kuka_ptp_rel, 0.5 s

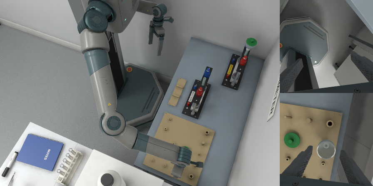R joints 55 53 -76 63 78 -68 9, 619 -545 855, 0 0 -100, 1 -100 0, 73. L joints -34 5 -8 138 -158 98 -121, 200 116 837, 3 -39 -92, 71 -64 29, 128. Torso joints 883. Base. Camera 635 -850 2309, -24 38 -89, 91 41 -6

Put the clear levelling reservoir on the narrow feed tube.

R: PTP_REL {A1 -1.41, A2 -1.54, A3 0.11, A4 -2.72, A5 -0.14, A6 1.73, A7 -1.18}
